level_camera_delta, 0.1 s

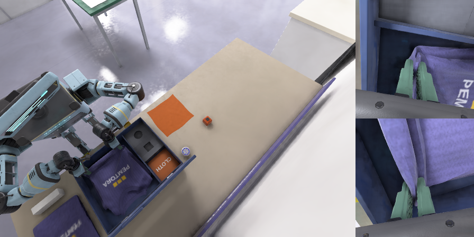R -607 995 154, 11 99 -13, 65 -17 -74, 9. L -438 996 308, 11 99 -12, 65 -16 -74, 7. Base. Camera 1850, -6 89 45, 100 6 0

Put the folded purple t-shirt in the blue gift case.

R498508502503500504510 L498507502504500503511 B500500500
